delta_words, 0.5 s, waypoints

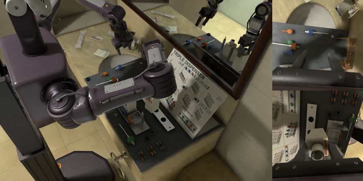R 95 871 786, 0 100 0, -74 0 -67, 55. L -61 850 1113, 11 95 28, 85 -23 47, 60. Base. Camera 1080, 1 73 68, 100 -1 0

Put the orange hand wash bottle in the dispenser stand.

R left 82 down 11 near 36 cw 12 close 10 L left 1 up 1 near 1 B500500500
